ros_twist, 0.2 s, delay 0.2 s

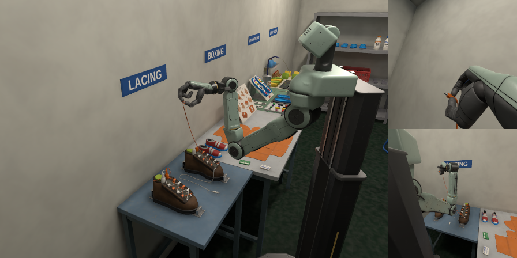R 589 -148 563, 62 45 -64, 75 -9 66, 0, tips 23 44 129, 25 67 131, 8 54 76, -14 52 67. Base. Camera 508 1066 1002, 2 -90 -43, -100 -2 -1

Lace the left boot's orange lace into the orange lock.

twist: {linear: {x: 0.123, y: 0.125, z: -0.171}, angular: {x: 0.14, y: 0.27, z: -0.09}}
gripper: {position: 0.000}
thumb: {thumb_x: -0.006, thumb_y: -0.002, thumb_z: 0.007}
index: {index_x: 0.001, index_y: -0.005, index_z: -0.006}
middle: {middle_x: 0.000, middle_y: 0.000, middle_z: 0.000}
ring: {ring_x: 0.000, ring_y: 0.000, ring_z: 0.000}
cmd_vel: {linear: {x: 0.000, y: 0.000}, angular: {z: 0.00}}
